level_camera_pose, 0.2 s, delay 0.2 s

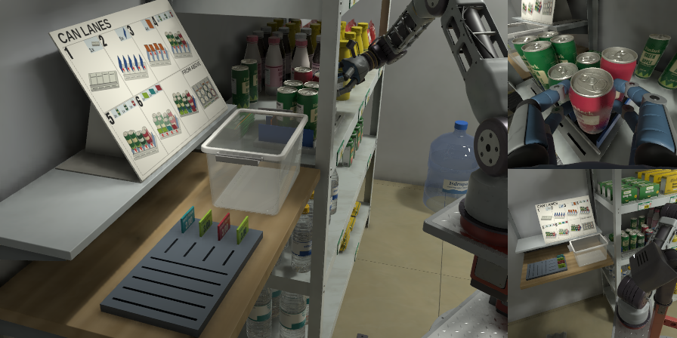R 209 483 1572, -86 35 -37, -39 0 92, 57, tips 19 -36 146, 18 37 146, -18 37 146, -18 -37 146. Base. Camera 600, 0 44 90, 100 1 0
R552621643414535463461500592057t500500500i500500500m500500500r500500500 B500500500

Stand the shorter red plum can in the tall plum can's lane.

R552626643414535463461500592042t500524494i500465489m500465489r500536489
